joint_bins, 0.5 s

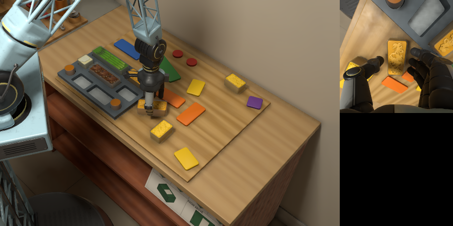R joints -19 47 3 123 -12 10 -34, 537 193 70, 0 0 -100, 38 92 0, 66, tips 0 -46 176, 30 44 178, 0 44 178, -30 44 178. Torso joints 642. Base. Camera 280 -861 1243, 20 63 -75, 96 -28 2

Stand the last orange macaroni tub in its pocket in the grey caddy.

128 131 127 127 128 126 128 115 128 128 128 128 128 128 128 128 128 128 128 128 128 128 128 128
